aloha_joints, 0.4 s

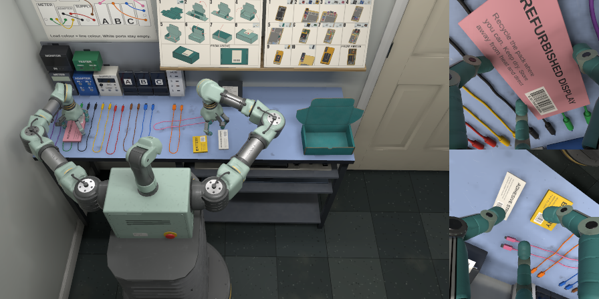R joints 91 40 -77 109 144 -135 29, 466 -200 946, 0 -7 -100, -2 100 -7, 52, tips 0 -34 147, 29 17 147, -29 17 147. L joints 87 51 -95 65 -119 99 74, 571 449 815, 0 0 -100, -1 100 0, 91, tips 0 67 146, 37 -27 146, -40 -28 147. Torso joints 284. Base. Camera -679 -273 2421, 57 1 -82, 1 -100 -1
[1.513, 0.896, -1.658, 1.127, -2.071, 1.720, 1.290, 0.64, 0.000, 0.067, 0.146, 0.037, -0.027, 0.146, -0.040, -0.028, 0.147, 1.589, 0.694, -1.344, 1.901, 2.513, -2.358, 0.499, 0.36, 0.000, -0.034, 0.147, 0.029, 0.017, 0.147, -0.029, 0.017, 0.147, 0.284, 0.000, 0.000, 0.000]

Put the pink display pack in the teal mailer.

[1.555, 0.900, -1.669, 1.136, -2.078, 1.763, 1.275, 0.54, 0.000, 0.045, 0.147, 0.033, -0.008, 0.144, -0.038, -0.012, 0.146, 1.589, 0.695, -1.343, 1.901, 2.513, -2.358, 0.500, 0.37, 0.000, -0.034, 0.147, 0.029, 0.017, 0.147, -0.030, 0.018, 0.147, 0.284, 0.000, 0.000, 0.000]
